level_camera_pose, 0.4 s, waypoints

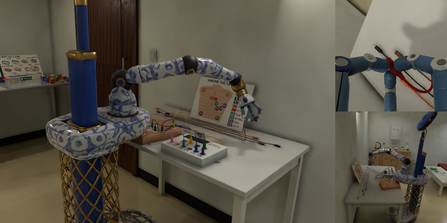R 488 470 1503, 42 81 -41, -58 58 56, 10, tips 0 -12 131, 12 6 132, -12 5 132. Base. Camera 614, 1 28 96, 100 -3 0
R622617626542581459442558556010t500500500i500500500m500500500 B500500500

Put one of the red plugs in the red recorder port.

R622618626541581459442559557000t500501499i495498497m505498497 B492559500
